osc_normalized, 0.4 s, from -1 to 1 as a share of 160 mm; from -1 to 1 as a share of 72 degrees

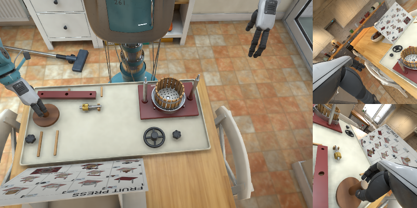R 500 -364 89, 0 0 -100, 82 58 0, 33, tips 15 23 125, 21 71 125, 4 72 125. L 424 390 329, 0 0 -100, -98 17 0, 96, tips 15 12 123, 21 -106 124, 4 -106 125. Base. Camera 932 -12 860, -47 10 -88, 10 99 6

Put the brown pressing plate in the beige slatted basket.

[0.000, -0.001, -0.004, 0.000, 0.000, 0.000, 0.50, -0.001, 0.034, 0.000, 0.000, -0.032, 0.000, 0.000, -0.034, 0.000, 0.000, 0.000, 0.000, 0.000, 0.000, 0.000, -1.00, 0.000, 0.000, 0.000, 0.000, 0.000, 0.000, 0.000, 0.000, 0.000, 0.000, 0.000, 0.000]
